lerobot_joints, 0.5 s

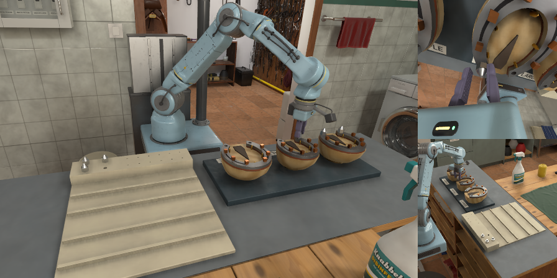R joints -55 35 -24 88 -4 72 153, 479 350 121, -2 -1 -100, 57 -82 0, 28. Torso joints 438. Base. Camera 1159 -196 486, -85 30 -44, 31 95 3
{"j1.pos": -55.4, "j2.pos": 34.8, "j3.pos": -24.1, "j4.pos": 88.5, "j5.pos": -4.2, "j6.pos": 71.8, "j7.pos": 152.8, "grip.pos": 39, "t1.pos": 437.6, "forward.pos": 0.0, "left.pos": 0.0, "turn_left.pos": 0.0}

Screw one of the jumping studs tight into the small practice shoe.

{"j1.pos": -47.4, "j2.pos": 34.4, "j3.pos": -12.2, "j4.pos": 86.4, "j5.pos": -11.7, "j6.pos": 71.5, "j7.pos": 113.7, "grip.pos": 39, "t1.pos": 437.6, "forward.pos": 0.0, "left.pos": -0.1, "turn_left.pos": 0.0}
